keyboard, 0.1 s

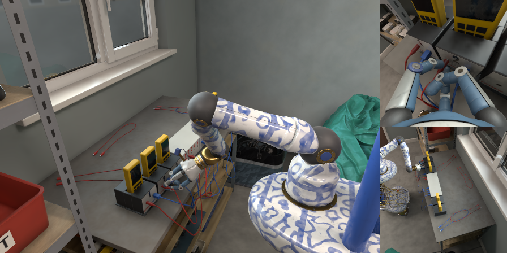R -118 687 815, -85 49 -21, 16 61 78, 12, tips 0 -7 142, -18 -10 95, -9 11 148. Base. Camera 1501, -2 47 88, 100 4 0

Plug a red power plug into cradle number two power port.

> a1 x3
